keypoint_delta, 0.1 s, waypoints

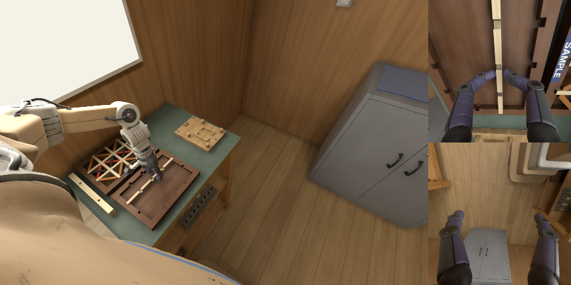R 450 348 -61, 0 100 0, -85 0 52, 126, tips 0 -74 146, 0 74 147. L -238 666 404, 3 100 -4, -84 5 55, 10, tips 0 13 145, 0 -14 146. Base. Head 31 49. Camera 692, 0 75 66, 100 0 0

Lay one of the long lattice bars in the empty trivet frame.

R500500500499500500499499500 L500499498496501505504501500t500500500i500499500 B500500499 E497500
